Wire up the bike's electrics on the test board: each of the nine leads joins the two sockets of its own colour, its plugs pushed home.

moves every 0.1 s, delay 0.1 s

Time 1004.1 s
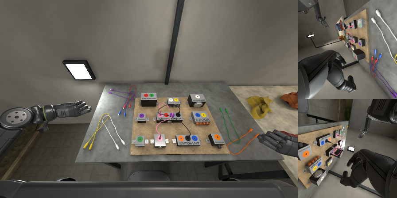C551 R608592284495550586400500494008t514523590i515551591m506536562r492534555l482532550e603581185 L421602323517550585402500519023t514485590i513436591m505463562r492466556l482467550e380586220 E500550

Rt501507498i501495498m500500499r500500499l500501499
R500499500t500501500i500502500m499500500r500500501l500500501
Rt500501500l500500501
Rm500500501r500500501
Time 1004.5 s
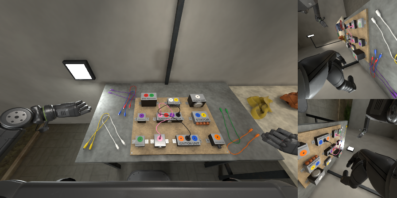C551 R608590284495550586400500494005t515526590i516551590m505536562r492534555l482533550e603581185 L421602323517550585402500519023t514485590i513436591m505463562r492466556l482467550e380586220 E500550

hold
R501500500
hold
hold
R501500500
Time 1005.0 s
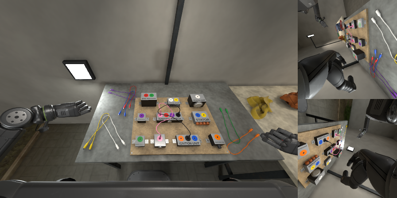C551 R608590284495550586400500494007t515526590i515554591m505536563r492534556l482533550e603581185 L421602323517550585402500519023t514485590i513436591m505463562r492466556l482467550e380586220 E500550

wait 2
R500500500
hold
R500500501
R499500504501500501500
R497499509503500503500
R495497516506499506500
